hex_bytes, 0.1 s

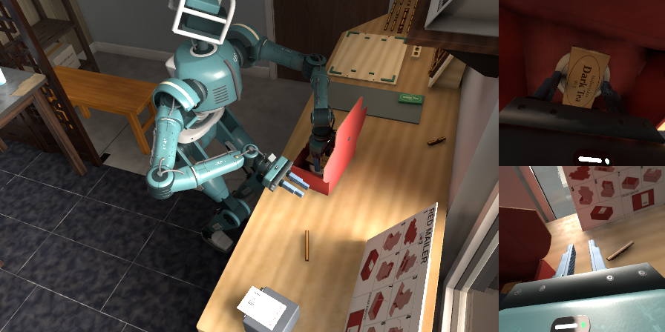R 73 1012 829, 79 30 -53, -55 -1 -83, 26. L 167 1113 1047, 5 100 -3, -55 0 -83, 76. Base. Camera 1145, -7 73 68, 100 10 0

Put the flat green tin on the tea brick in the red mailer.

800800800800800800C418057D77107F68267FC3C0800800800
